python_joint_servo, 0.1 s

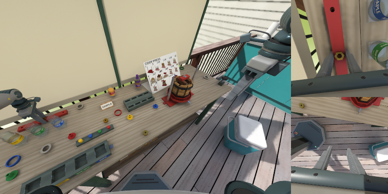R joints 121 72 -93 126 114 -105 -153, 417 -379 376, 0 0 -100, 50 -87 0, 49. L joints 65 70 -83 54 -87 71 -77, 532 755 15, 0 0 -100, -87 -50 0, 38. Torso joints 738. Base. Head -1 46. Camera 135 0 664, 69 -1 -72, -2 -100 0
right.servo_j([2.108, 1.252, -1.628, 2.201, 1.982, -1.826, -2.664])
right.gripper.move(0.049)
left.servo_j([1.132, 1.221, -1.450, 0.948, -1.522, 1.246, -1.336])
left.gripper.move(0.038)
torso.move(0.738)
base.move(0.000, 0.000, 0.000)
head.move(-0.019, 0.804)

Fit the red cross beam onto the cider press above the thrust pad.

right.servo_j([2.109, 1.255, -1.627, 2.203, 1.982, -1.826, -2.664])
left.servo_j([1.204, 1.266, -1.435, 1.025, -1.555, 1.328, -1.295])
left.gripper.move(0.028)
